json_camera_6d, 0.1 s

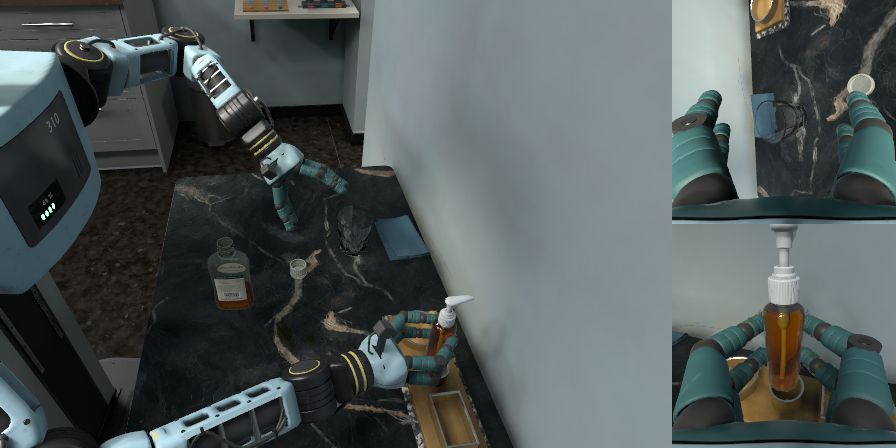R 161 180 710, 90 -23 38, 44 58 -69, 29, tips 19 -23 131, 19 23 130, -19 22 130, -19 -23 131. L -42 -40 897, 62 74 26, -78 53 33, 112, tips 19 66 131, 19 -66 131, -19 -66 131, -19 66 132. Base. Camera 717, 3 -76 -65
{"right": {"position": [0.161, 0.180, 0.710], "rotation": [0.061, -0.784, -0.617, 0.437, 0.577, -0.690], "gripper": 0.029, "thumb": [0.019, -0.023, 0.131], "index": [0.019, 0.023, 0.130], "middle": [-0.019, 0.022, 0.130], "ring": [-0.019, -0.023, 0.131]}, "left": {"position": [-0.042, -0.040, 0.897], "rotation": [-0.108, 0.406, -0.907, -0.781, 0.531, 0.330], "gripper": 0.112, "thumb": [0.019, 0.066, 0.131], "index": [0.019, -0.066, 0.131], "middle": [-0.019, -0.066, 0.131], "ring": [-0.019, 0.066, 0.132]}, "base": [0.000, 0.000, 0.000]}

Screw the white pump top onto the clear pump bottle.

{"right": {"position": [0.164, 0.185, 0.713], "rotation": [0.062, -0.784, -0.618, 0.427, 0.580, -0.693], "gripper": 0.014, "thumb": [0.019, 0.008, 0.116], "index": [0.020, -0.020, 0.104], "middle": [-0.018, -0.020, 0.105], "ring": [-0.018, 0.021, 0.103]}, "left": {"position": [-0.033, -0.046, 0.936], "rotation": [0.262, 0.040, -0.964, -0.670, 0.727, -0.152], "gripper": 0.112, "thumb": [0.019, 0.066, 0.131], "index": [0.019, -0.067, 0.131], "middle": [-0.019, -0.066, 0.131], "ring": [-0.019, 0.066, 0.132]}, "base": [0.000, 0.000, 0.000]}
